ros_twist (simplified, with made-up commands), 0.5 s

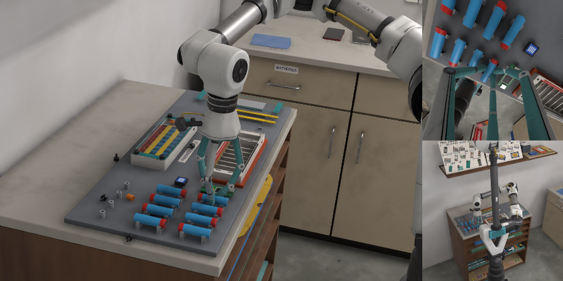R 465 -20 34, 0 0 -100, 4 -100 0, 10, tips 0 -22 199, 4 4 199, -4 4 199. Base. Camera 109 1169 757, 27 -86 -43, -94 -33 7

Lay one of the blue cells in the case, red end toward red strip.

twist: {linear: {x: 0.015, y: -0.112, z: 0.067}, angular: {x: 0.01, y: 0.02, z: 0.00}}
gripper: {position: 0.010}
thumb: {thumb_x: 0.000, thumb_y: 0.000, thumb_z: 0.000}
index: {index_x: 0.000, index_y: 0.000, index_z: 0.000}
middle: {middle_x: 0.000, middle_y: 0.001, middle_z: 0.002}
cmd_vel: {linear: {x: 0.000, y: 0.000}, angular: {z: 0.000}}
